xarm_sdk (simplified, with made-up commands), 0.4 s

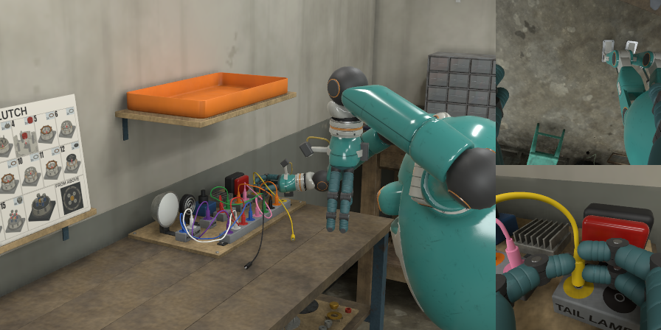R 650 -561 66, 99 8 -13, 8 -99 7, 2, tips 0 -11 130, 12 8 130, -12 10 131. L 231 372 325, 0 0 -100, 0 -100 0, 126, tips 0 75 145, 12 -74 147, -12 -74 147. Base. Camera 77 1616 752, 25 -93 -26, -97 -26 0
right.set_servo_cartesian([649.9, -561.3, 66.4, 152.7, -81.8, 31.9])
right.set_gripper_position(17)
right.move_thumb(0.0, -11.0, 129.9)
right.move_index(11.5, 7.6, 130.2)
right.move_middle(-11.5, 9.6, 131.4)
left.set_servo_cartesian([231.2, 371.9, 324.7, 179.9, -0.1, 0.0])
left.set_gripper_position(850)
left.move_thumb(0.0, 75.1, 145.4)
left.move_index(11.5, -74.0, 146.6)
left.move_middle(-11.5, -74.0, 146.6)
base.move(0.0, 0.0, 0.0)

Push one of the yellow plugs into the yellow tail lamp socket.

right.set_servo_cartesian([646.6, -561.2, 45.2, 157.0, -80.8, 27.6])
right.set_gripper_position(0)
right.move_thumb(0.0, 9.7, 113.4)
right.move_index(11.5, -8.1, 119.6)
right.move_middle(-11.5, -9.8, 119.0)
left.set_servo_cartesian([232.6, 370.3, 325.2, 180.0, -0.1, 0.0])
base.move(0.0, 0.1, 0.0)
